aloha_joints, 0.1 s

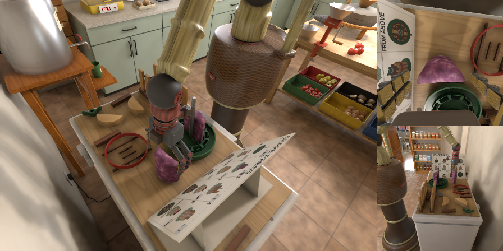R joints -32 45 25 70 0 41 11, 610 367 117, -1 -1 -100, 37 -93 1, 132. Torso joints 406. Base. Camera 746 709 674, -35 -58 -73, -89 46 6
[-0.564, 0.777, 0.437, 1.217, -0.004, 0.714, 0.185, 1.00, 0.406, 0.000, 0.000, 0.000]

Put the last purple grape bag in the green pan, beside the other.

[-0.564, 0.777, 0.437, 1.217, -0.004, 0.714, 0.185, 0.71, 0.406, 0.000, 0.000, 0.000]
